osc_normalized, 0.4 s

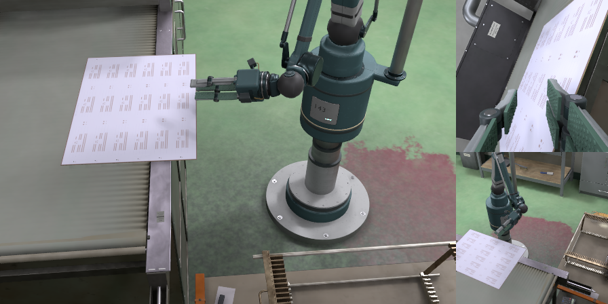R 661 -274 1148, 31 -93 -19, -45 3 -89, 44. Camera 1762 486 2192, -60 -36 -71, -50 86 -1

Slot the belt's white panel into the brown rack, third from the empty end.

[0.030, 0.176, -0.258, -0.094, -0.491, -0.203, 0.46]
